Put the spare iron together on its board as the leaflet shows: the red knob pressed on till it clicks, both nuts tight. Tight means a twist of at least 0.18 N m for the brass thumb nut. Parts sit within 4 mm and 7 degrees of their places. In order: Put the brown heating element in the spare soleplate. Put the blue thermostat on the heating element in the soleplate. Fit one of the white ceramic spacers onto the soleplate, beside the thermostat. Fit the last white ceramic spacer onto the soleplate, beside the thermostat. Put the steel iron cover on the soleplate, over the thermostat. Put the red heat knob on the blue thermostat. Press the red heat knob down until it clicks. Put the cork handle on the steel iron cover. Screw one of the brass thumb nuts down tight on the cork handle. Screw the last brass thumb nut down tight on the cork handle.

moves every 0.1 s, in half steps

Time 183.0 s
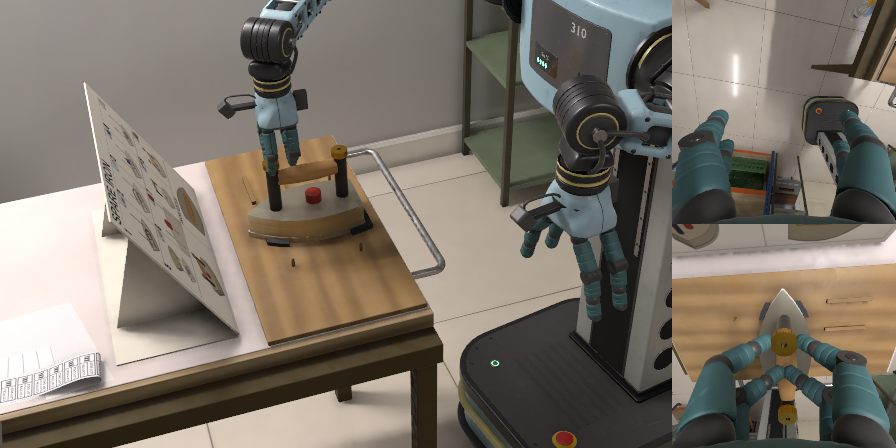C537 R463726596500600500487500599021t519482631i519519631m481506627r481494627e496669666 L559695479500600500456500590112t519566631i519434631m481434631r481566631e632661491

R502500476500660500500
R498500477500660500500
R493500480500660500500
R488500482500660500500e502492469
R483500485500660500500
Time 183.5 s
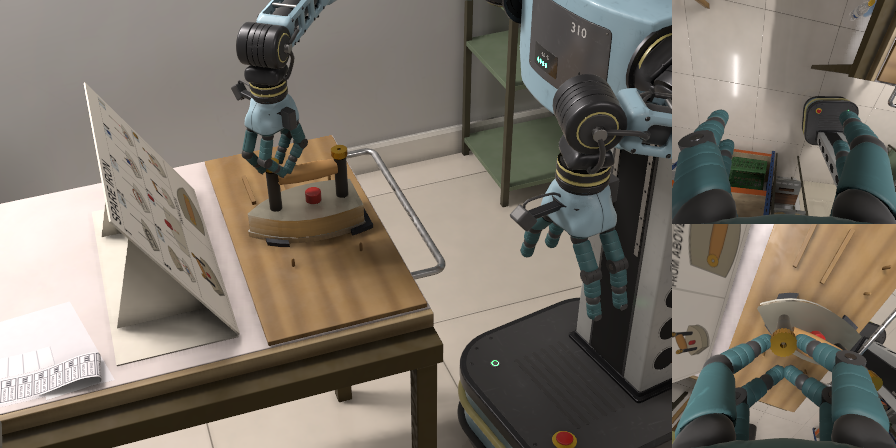C537 R461726592500600500579500562021t519481631i519518631m481506627r481494627e496668661 L559695479500600500456500590112t519566631i519434631m481434631r481566631e632661491

R480498488500660500500
R479498492500660500500
R478500498499662502500
R478500504499662502500
R479500509498660501500
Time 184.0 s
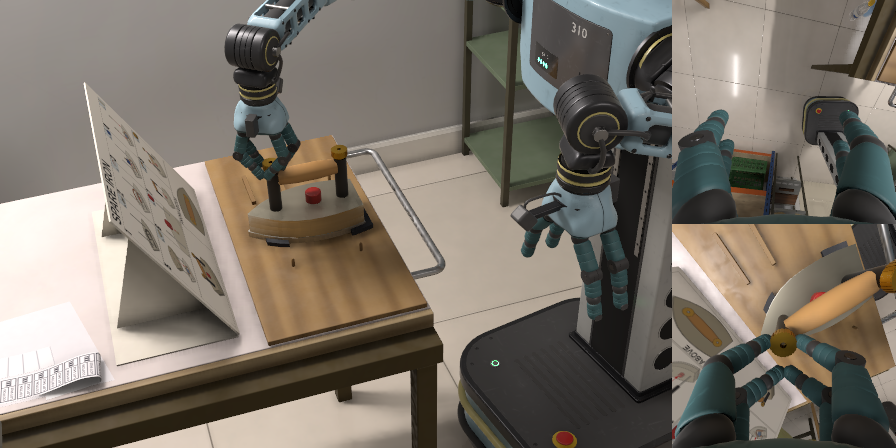C537 R457726592500600501596500473021t519481631i519518631m481506627r481494627e496667658 L559695479500600500456500590112t519566631i519434631m481434631r481566631e632661491

R480498513498660501500
R483500518498660499500
R488500522500660500500
R491500525500660500500e501488511
R496500524500652500500
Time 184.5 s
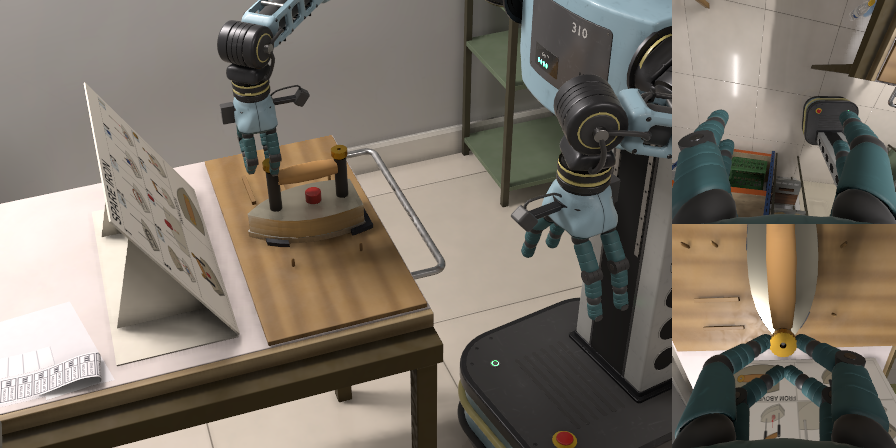C537 R454726595500600500516500401021t519481631i519518631m481506627r481494627e496666659 L559695479500600500456500590112t519566631i519434631m481434631r481566631e632661491

R499500520500614500500
R501498513500570500500
hold
hold
hold
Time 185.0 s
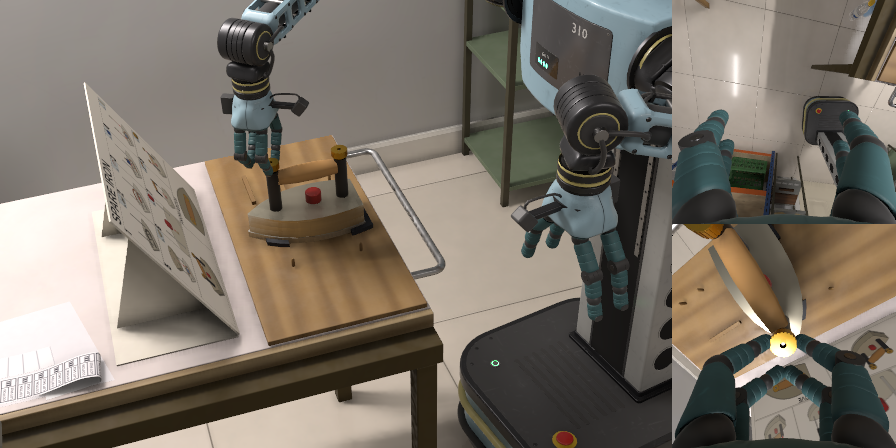C537 R454726597500600500476500403021t519481631i519518631m481506627r481494627e497665660 L559695479500600500456500590112t519566631i519434631m481434631r481566631e632661491

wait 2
Rt500508497i500487495m500496498r500504498
Rt500503499i500496498m500499499r500501499
Rt500499500i500501500m500501500r500499500
Rt500497500i500503500m500503500r500497500
Rt500495500i500505500m500505500r500495500
Rt500493500i500506500m500512502r500488502
R501500502t500497500i500503500m500513503r500487503
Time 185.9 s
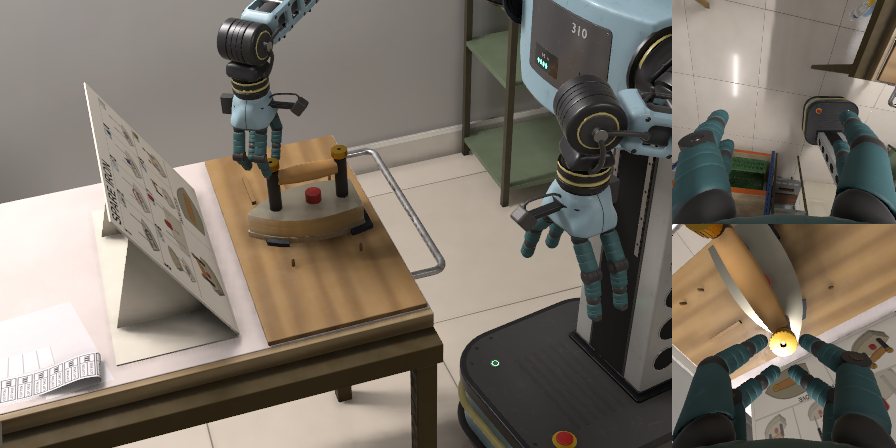C537 R454726597500600500476500403034t519475631i519524631m481515628r481486628e497665661 L559695479500600500456500590112t519566631i519434631m481434631r481566631e632661491

Rm500511503r500489503
R501500502500492500500m500507502r500493502
R501500496500454500500t500501500m500504501r500496501
R501500488500410500500
R503500482500372500500r500498500
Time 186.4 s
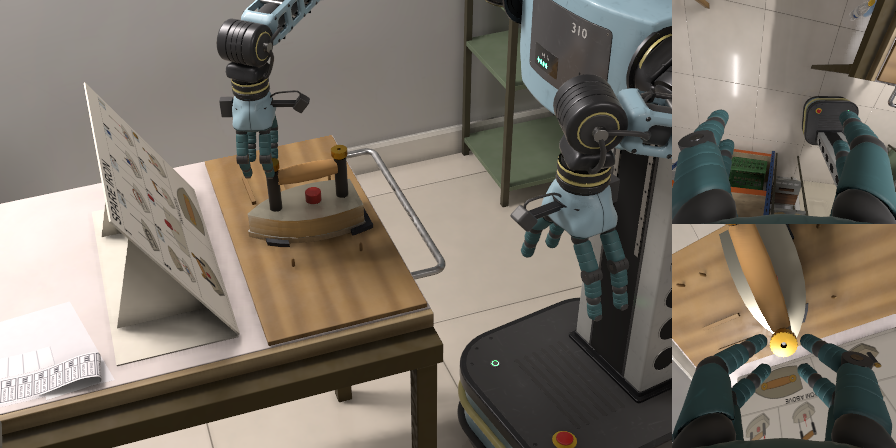C537 R454726596500600500501500400033t519475631i519525631m481524631r481477631e497665660 L559695479500600500456500590112t519566631i519434631m481434631r481566631e632661491

R506500479500352500500m500501500
R510498480498344499500
R515498481498342499500
R520500487500342500500
R523500492499340502500
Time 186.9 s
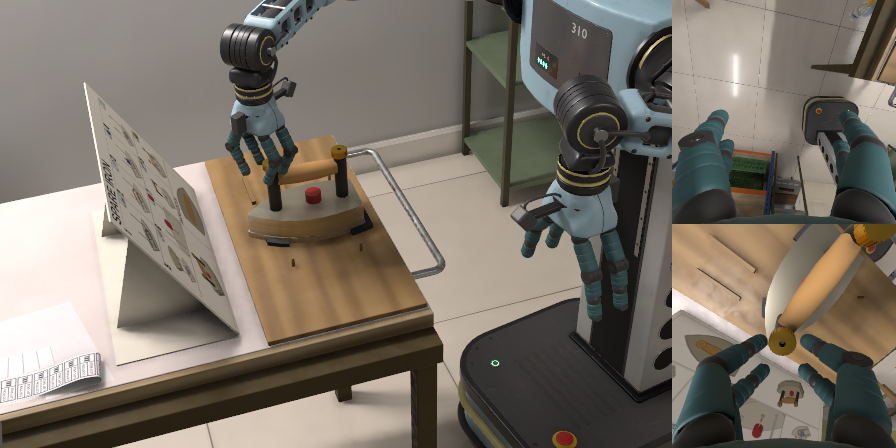C537 R456726592500600500585500447033t519475631i519525631m481524631r481476631e496667657 L559695479500600500456500590112t519566631i519434631m481434631r481566631e632661491

R524500496499340502500
R525498499500340500500
R526498505500340500500e499500512
R525498509500340500500e500498516
R523498514500340500500
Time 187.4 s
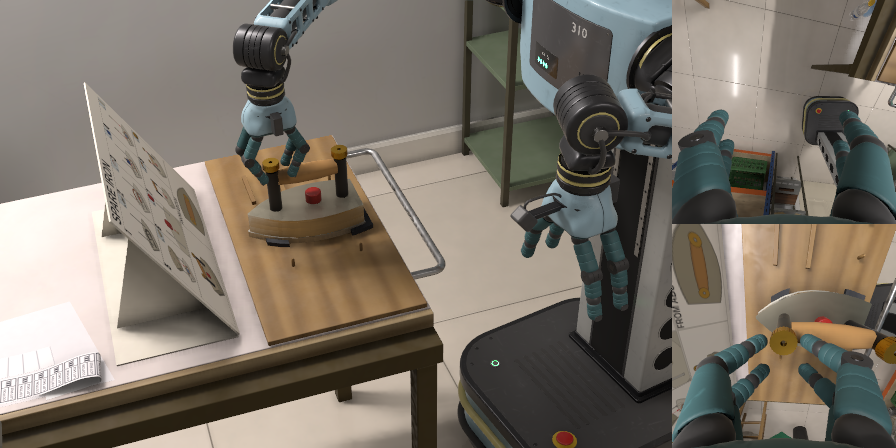C537 R461726592500600500588500547033t519475631i519525631m481524631r481476631e496668659 L559695479500600500456500590112t519566631i519434631m481434631r481566631e632661491

R520500518500340500500
R517500523500340500500
R512500526500342500500
R507500527500342500500
R501500527500340500500
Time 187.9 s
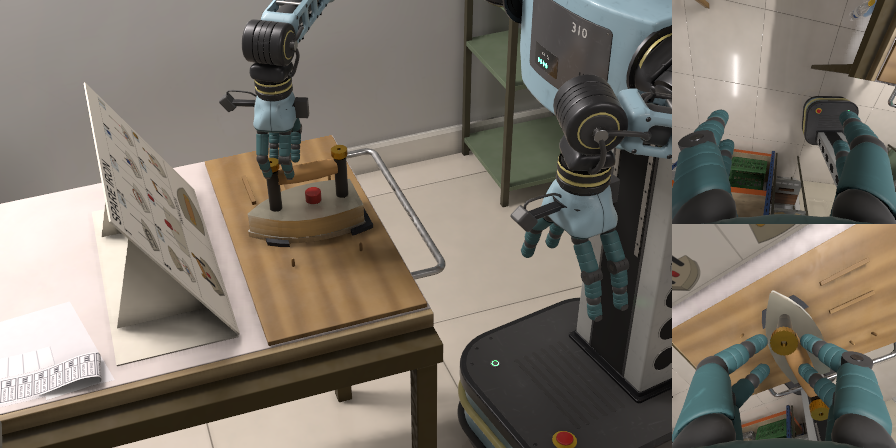C537 R463726595499600500505500600033t519475631i519525631m481524631r481476631e496669665 L559695479500600500456500590112t519566631i519434631m481434631r481566631e632661491

R497498526501340498500
R491498525500340500500
R487498524500340500500e498502506
R484500521500340500500e500500506
R481500516500340500500
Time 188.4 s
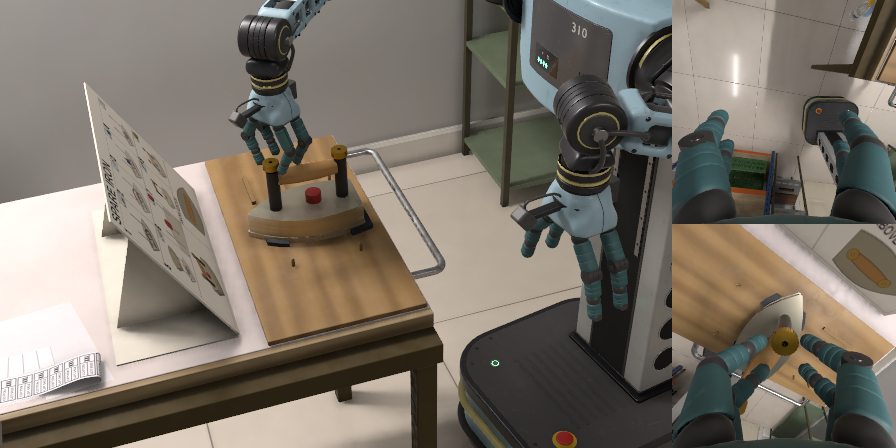C537 R461726599500600500417500555033t519475631i519525631m481524631r481476631e496670668 L559695479500600500456500590112t519566631i519434631m481434631r481566631e632661491

R478500511500340500500
R476500504500340500500
R475498500500340500500
R476498496500340500500
R481498493499348502500t500506500i500494500m500494500r500505500
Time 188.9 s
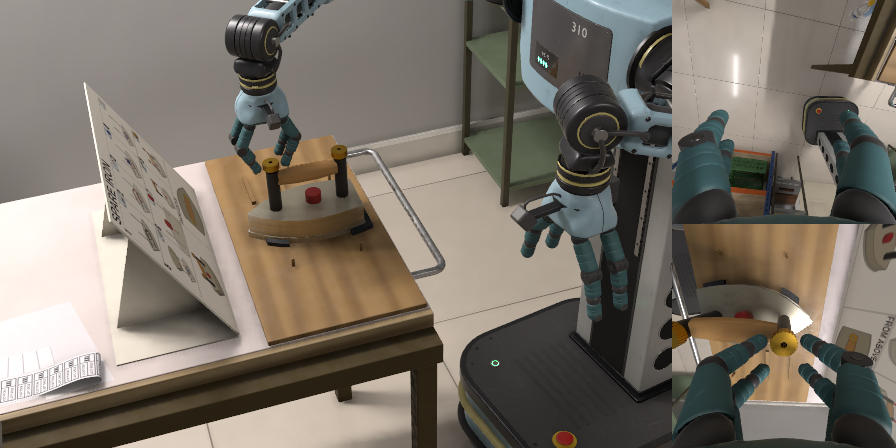C537 R457726600500600500406500466033t519475631i519525631m481524631r481476631e496671666 L559695479500600500456500590112t519566631i519434631m481434631r481566631e632661491

R488498493499386502500t500502500i500497500m500498500r500502500
Rt500505499i500492498m500492498r500508498
R498500499500468500500t500505500i500494500m500495500r500504500
Rt500504500r500504500
R501500502500496500500t500498500i500501500m500497501r500503501
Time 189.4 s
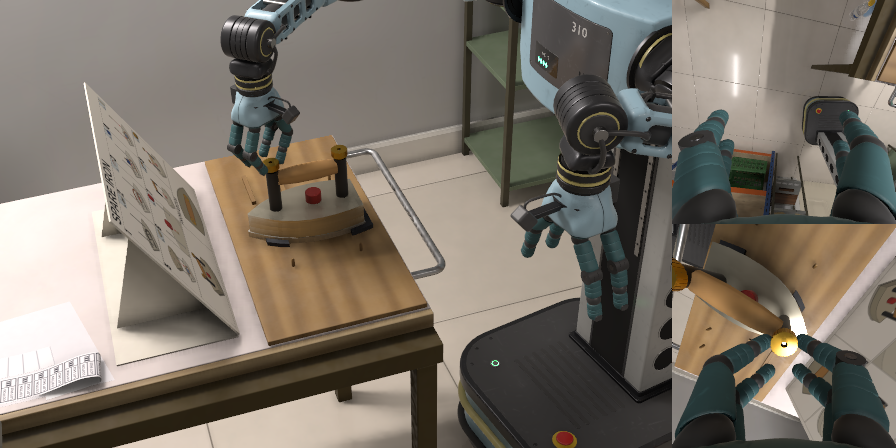C537 R455726599500600500434500425023t519481631i519520632m481517631r481482630e496671664 L559695479500600500456500590112t519566631i519434631m481434631r481566631e632661491

Rm500497501r500503501
Rt500502500i500495499m500499500r500501500
Rt500508498i500488497m500493497r500506497
Rt500512497i500483495m500488495r500512495
R503498503500508500500t500512496i500482493m500487494r500513494
R506498508500546500500i500481493m500490496
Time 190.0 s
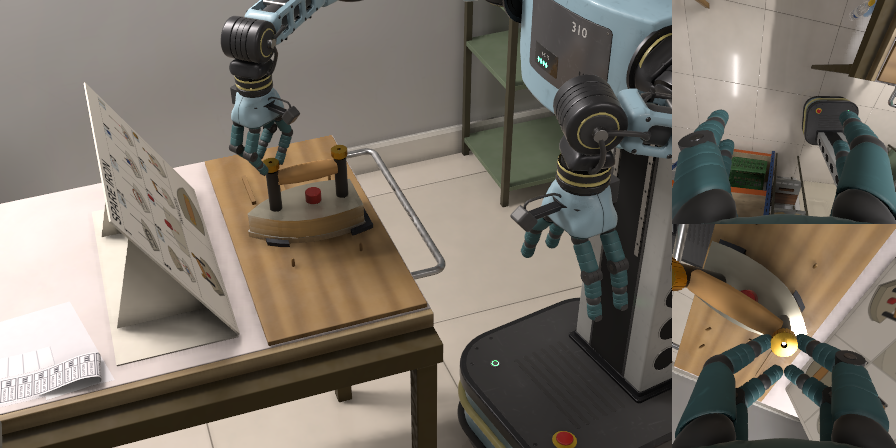C537 R455726599500600500434500425020t519482631i519518631m481506627r481493627e496671664 L559695479500600500456500590112t519566631i519434631m481434631r481566631e632661491

R513498512500592500500r500505498
R519498513500628500500m500495498e502492517
R524498511500648500500e502488515
R525498507500656500500
R527498501500660500500
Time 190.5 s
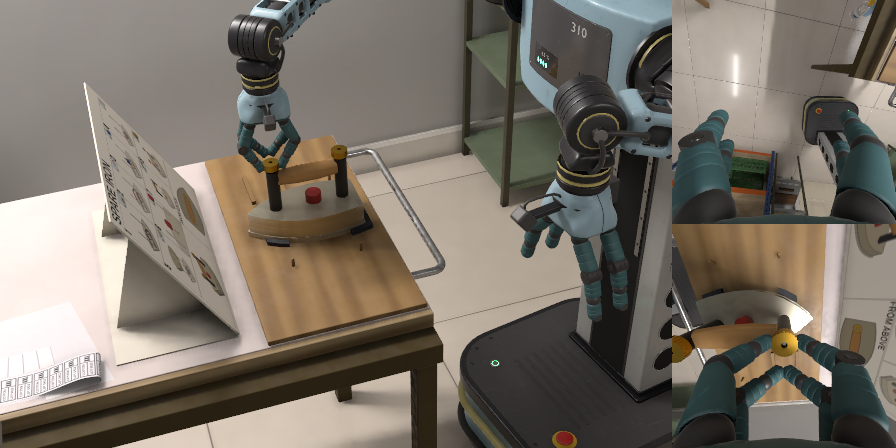C537 R458726600500600500401500489020t519482631i519518631m481505627r481493627e496670667 L559695479500600500456500590112t519566631i519434631m481434631r481566631e632661491

R526500497498660499500
R525500492498660499500
R522498487498660499500
R519498484500660500500
R515498481500660500500
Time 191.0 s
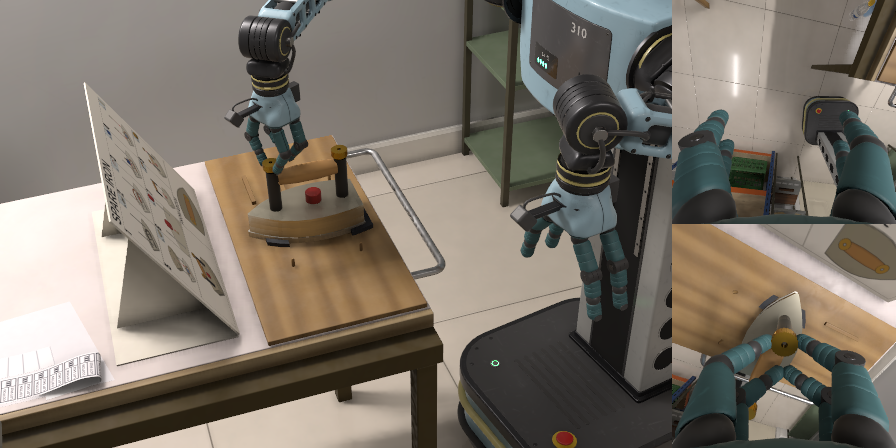C537 R462726598500600500440500580020t519482631i519518631m481505627r481493627e496670667 L559695479500600500456500590112t519566631i519434631m481434631r481566631e632661491

R512498478500660500500
R506498477500660500500e500490471
R502500478500660500500
R496498478500660500500
R491498479500660500500
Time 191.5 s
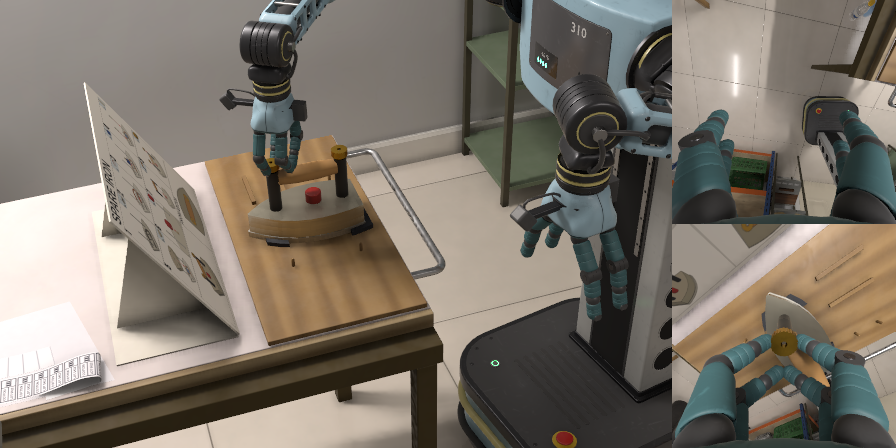C537 R463726594500600500538499592020t519482631i519518631m481505627r481493627e496668663 L559695479500600500456500590112t519566631i519434631m481434631r481566631e632661491

R486498482499660502500
R483500485499660502500
R480498490499662502500
R479498494498662501500
R477498500498660499500
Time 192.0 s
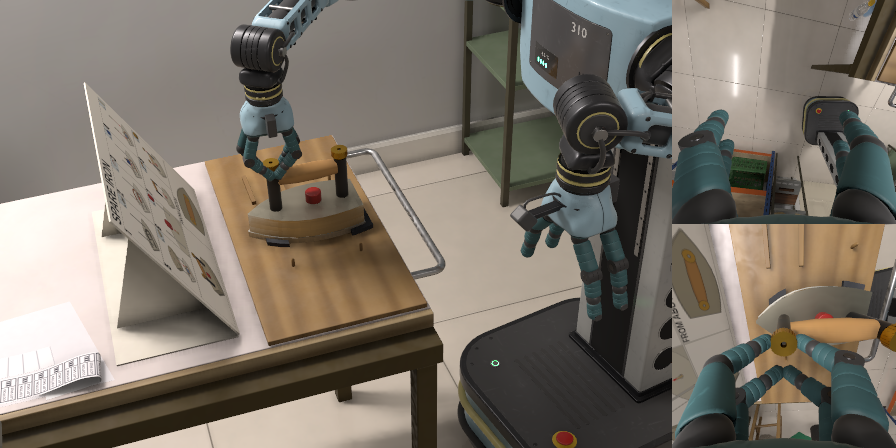C537 R459726591500600501597500524020t519482631i519518631m481505627r481493627e496668658 L559695479500600500456500590112t519566631i519434631m481434631r481566631e632661491

R478500504498660499500e502492486
R478500511500660500500
R482498514500660500500
R485498519500660500500
R488498522499660502500
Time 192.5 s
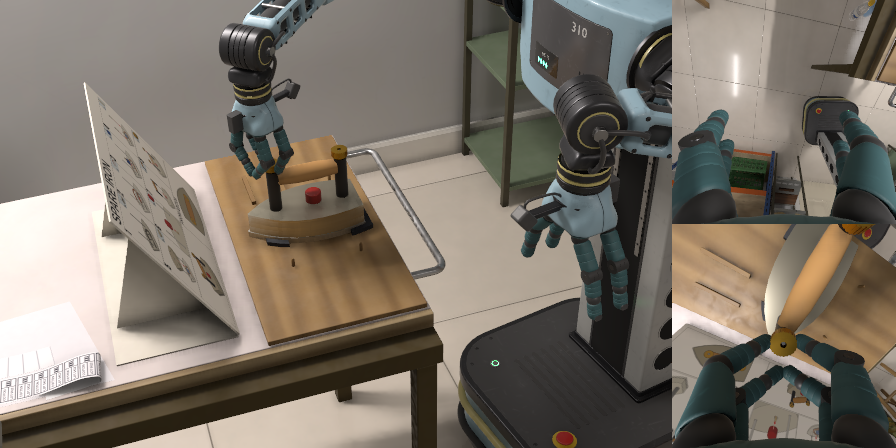C537 R455726593500600500562500422020t519481631i519518631m481505627r481493627e496666658 L559695479500600500456500590112t519566631i519434631m481434631r481566631e632661491

R493498525500660500500
R497498526500654500500
R501498521500616500500
hold
hold
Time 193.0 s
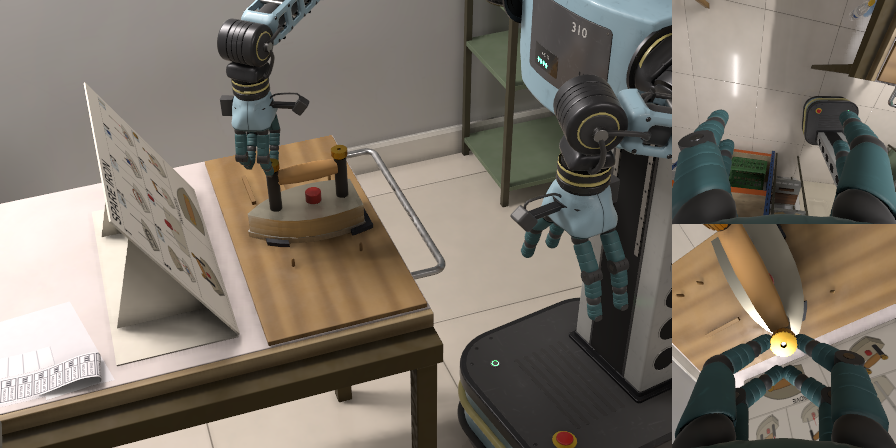C537 R454726597500600500480500402020t519482631i519518631m481505627r481493627e496665661 L559695479500600500456500590112t519566631i519434631m481434631r481566631e632661491

hold
R501498502500504500500
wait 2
Rt500508498i500486495m500496499r500504499
Rt500503499i500495498m500499499r500501499
Rt500499500i500501500m500501500r500499500
Rt500497500i500503500m500503500r500497500
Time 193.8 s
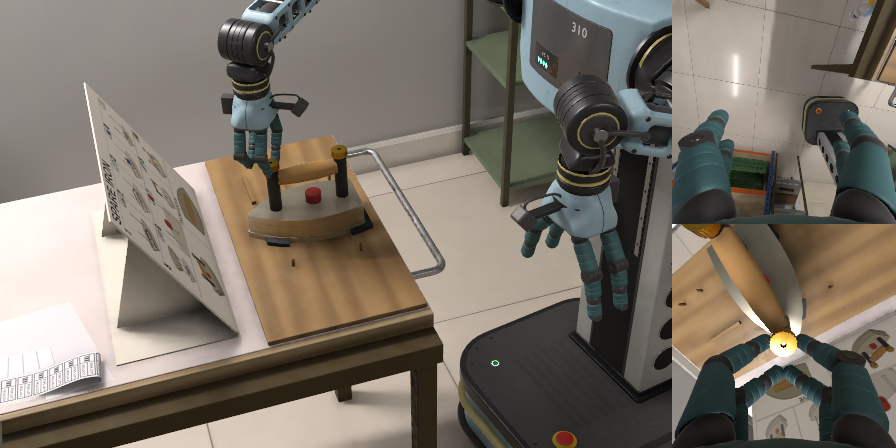C537 R454726597500600500475500403023t519480631i519519631m481507628r481492627e496665661 L559695479500600500456500590112t519566631i519434631m481434631r481566631e632661491

Rt500495500i500505500m500505500r500495500
R501500502t500493500i500506500m500513502r500489502
Rt500497500i500504500m500514503r500488503
Rm500512503r500489503
R501500502500492500500
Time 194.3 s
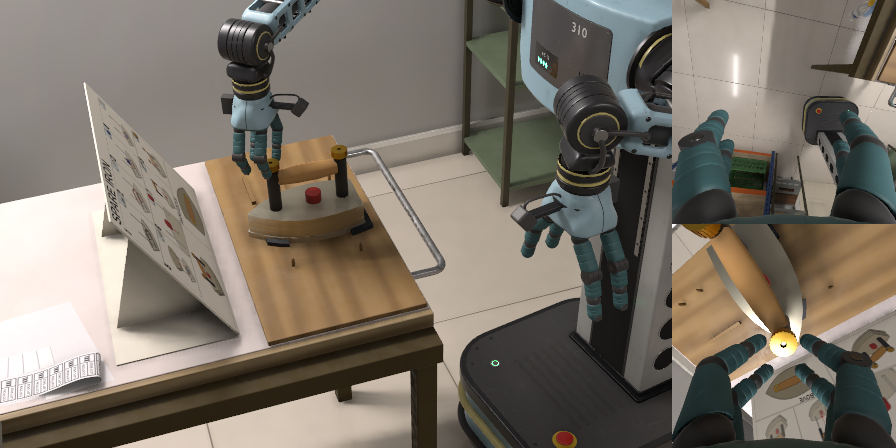C537 R454726597500600500475500403034t519474631i519525632m481520630r481480630e496665661 L559695479500600500456500590112t519566631i519434631m481434631r481566631e632661491

R501500496500454500500t500501500m500504501r500496501
R501498488500408500500
R503498482500372500500
R506498477500352500500m500501500r500499500
R512500480500344500500
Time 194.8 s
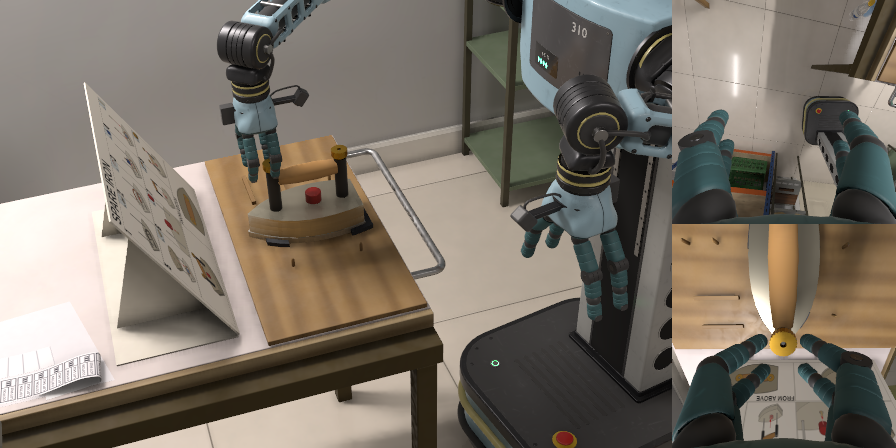C537 R454726594500600500538500407033t519475631i519525632m481524631r481476631e496666659 L559695479500600500456500590112t519566631i519434631m481434631r481566631e632661491

R515500481500342500500
R520500487500340500500
R523498490500340500500
R524498494500340500500e500498500
R525500499500340500500
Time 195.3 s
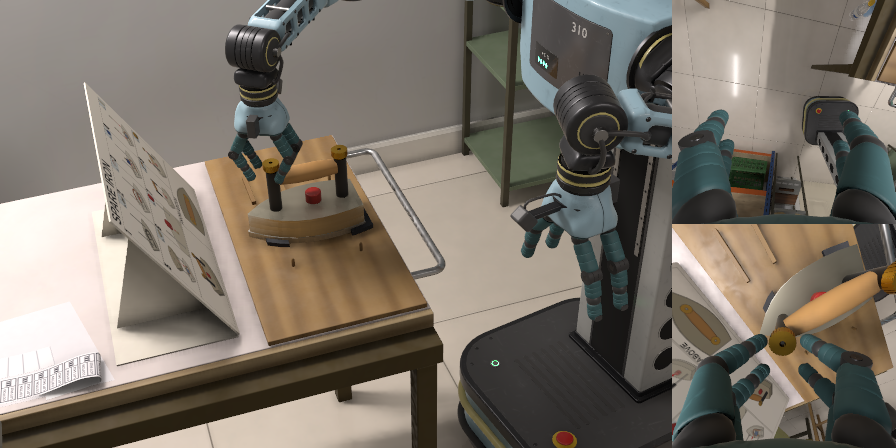C537 R458726591500600500599500486033t519475631i519525632m481524631r481476631e496668658 L559695479500600500456500590112t519566631i519434631m481434631r481566631e632661491

R526500505500340500500
R525500509500340500500
R523498514500340500500
R520498520500340500500
R517498523500340500500
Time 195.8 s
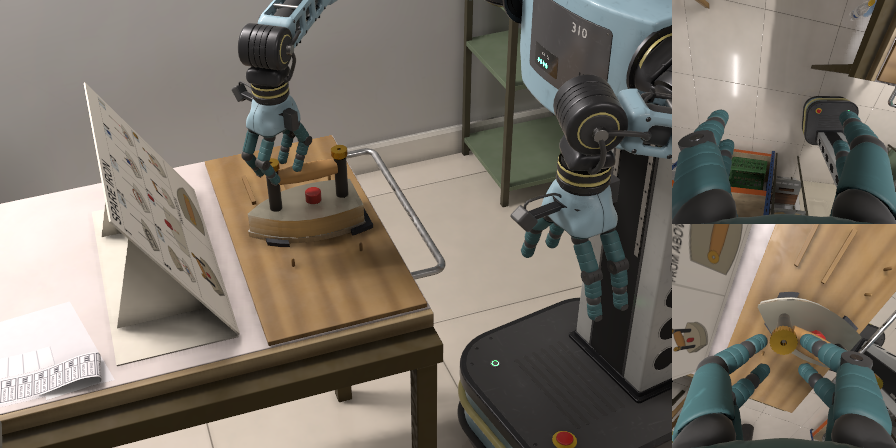C537 R462726593500600500563500578033t519475631i519525632m481524631r481476631e496668661 L559695479500600500456500590112t519566631i519434631m481434631r481566631e632661491

R512500526500340500500
R507500527500340500500
R501500527501340498500
R497498526501340498500e501504519
R491498525500340500500e502500517
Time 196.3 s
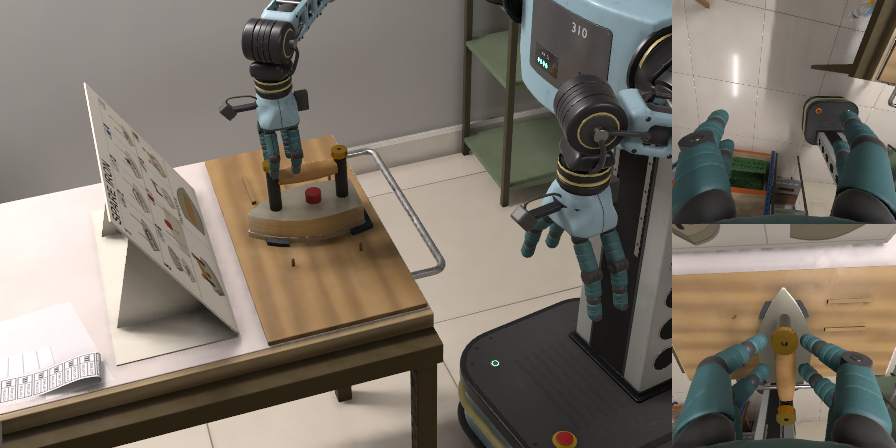C537 R463726597500600500465500594033t519475631i519525632m481524631r481476631e496670666 L559695479500600500456500590112t519566631i519434631m481434631r481566631e632661491

R488498522500340500500
R482500520500340500500
R479500515500340500500
R478500511500340500500
R478500506500340500500
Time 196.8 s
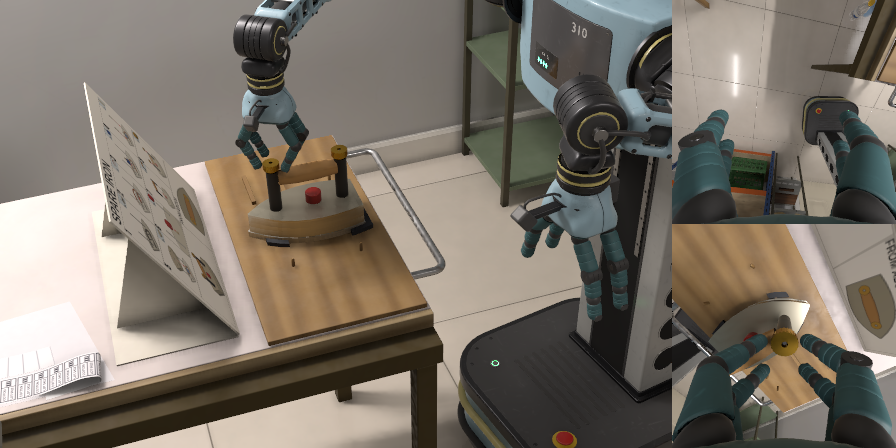C537 R460726600500600500404500527033t519475631i519525632m481524631r481476631e496670668 L559695479500600500456500590112t519566631i519434631m481434631r481566631e632661491

R477498500500340500500
R478498496500340500500
R479498492500346500500t500506500i500494500m500494500r500506500
R488500493500386500500t500511500m500490500r500510500
R493500496500430500500t500505500i500494500m500495500r500505500
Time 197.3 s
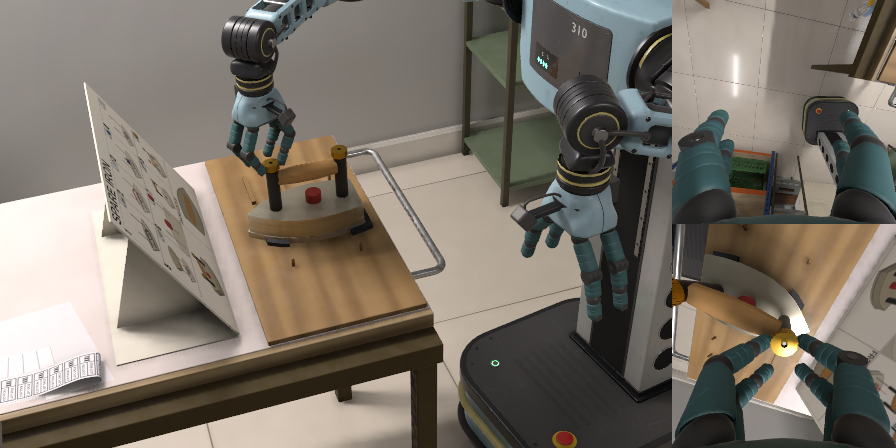C537 R456726599500600500428500430023t519482631i519521632m481518631r481482631e496672665 L559695479500600500456500590112t519566631i519434631m481434631r481566631e632661491

Rt500503500i500494500m500495500r500505500
Rt500505498i500493497m500495498r500505498
Rt500513495i500481492m500483493r500516493
Rt500520491i500471486m500475487r500525487
Rt500521490i500469484m500477487r500523487
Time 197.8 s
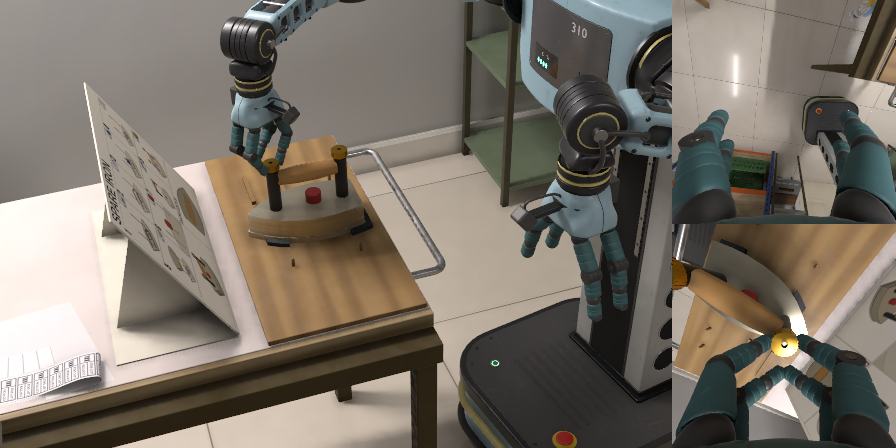C537 R455726599500600500434500424019t519483631i519519631m481506627r481494626e496672664 L559695479500600500456500590112t519566631i519434631m481434631r481566631e632661491

R501498502499508502500m500483491r500517491
R507498506499548502500e499492502
R512498509500592500500t499520491e503490513
R520498512500632500500m500483490
R524498511498652499500
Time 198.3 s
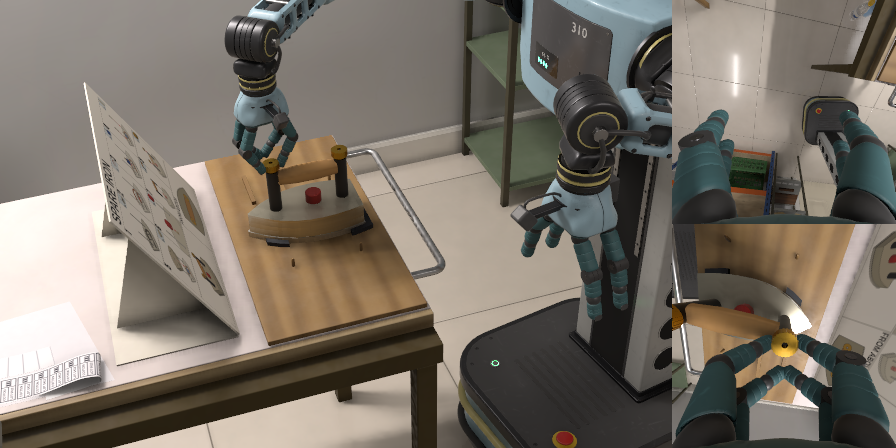C537 R457726600500600500413500451019t518484630i519518631m481505627r481495627e496671666 L559695479500600500456500590112t519566631i519434631m481434631r481566631e632661491

R525498507500660500500
R526498503498662499500
R526498497500664500500
R525498492500664500500
R522498487500664500500e501490490
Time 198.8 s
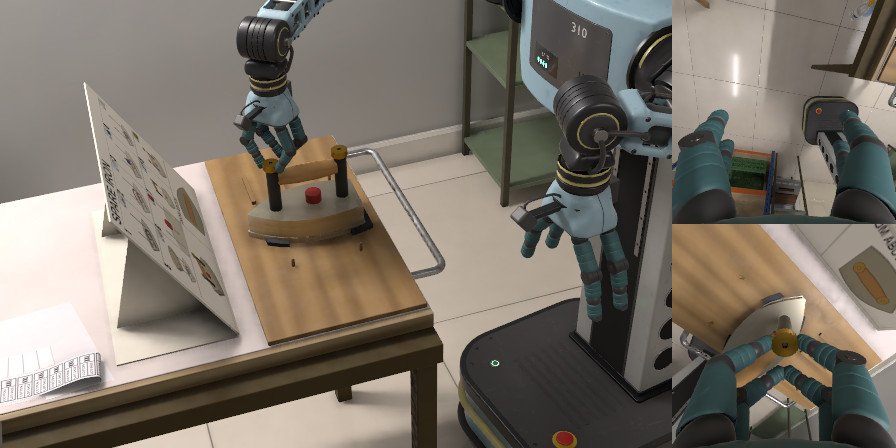C537 R461726599500600500420499560019t518484630i519519631m481505627r481495627e496670668 L559695479500600500456500590112t519566631i519434631m481434631r481566631e632661491

R519498484498664499500
R515498481498664499500
R510498480498664499500
R506498479500662500500
R500498477500662500500
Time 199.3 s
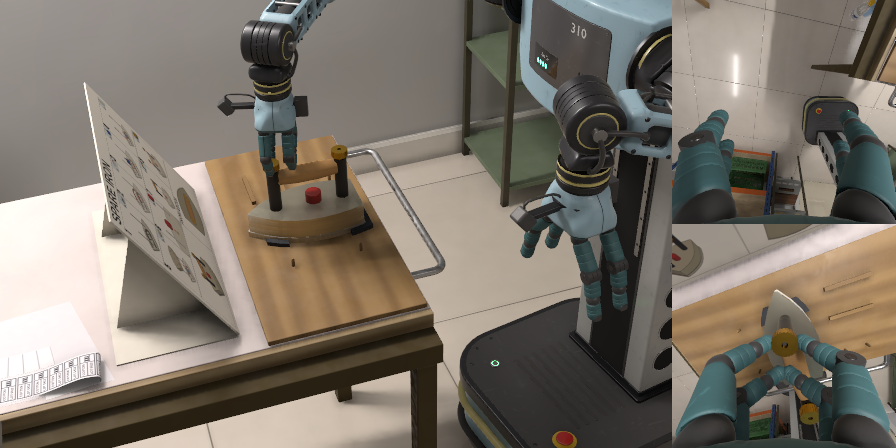C537 R463726595500600500513500599019t518484630i519518631m481505627r481495627e496669665 L559695479500600500456500590112t519566631i519434631m481434631r481566631e632661491

R496498478500664500500
R491498481500662500500
R488498484500650500500e502490469
R489498489500634500500e502492476
R487498494499618502500
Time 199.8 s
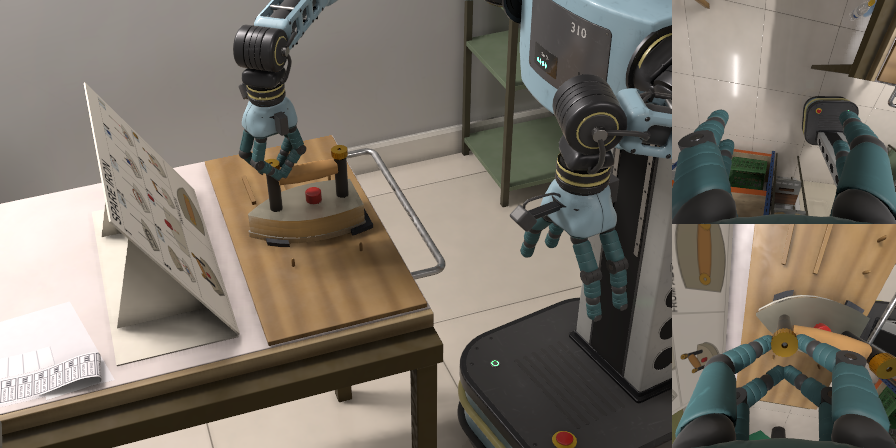C537 R461726592500600500586500552019t518484630i519518631m481505627r481495627e496668660 L559695479500600500456500590112t519566631i519434631m481434631r481566631e632661491

R488498497499606502500
R488498499500596500500
R490498499500588500500
R489498501500582500500t501520491i499469484
R491498502500574500500i499469484
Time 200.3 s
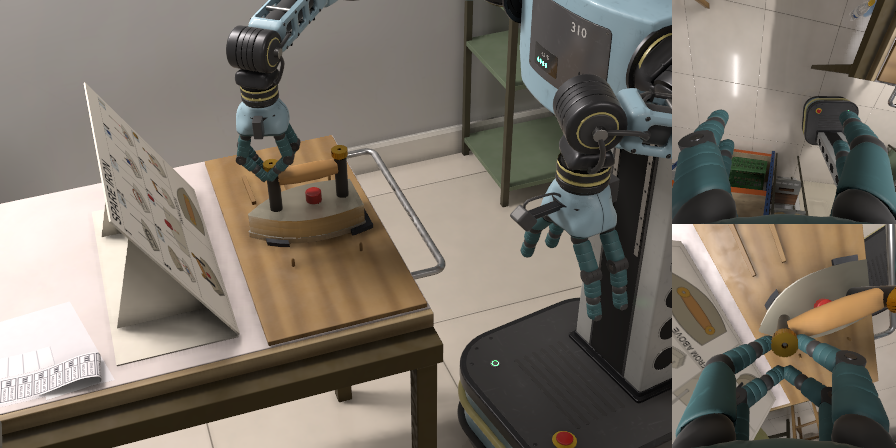C537 R458726591500600500599500487018t518484630i519518631m481505627r481495627e496668658 L559695479500600500456500590112t519566631i519434631m481434631r481566631e632661491

R493498502500568500500i499469484
R495498503500558500500i498469484
R497498503500542500500i498469484
Ri498469484
Ri498469484
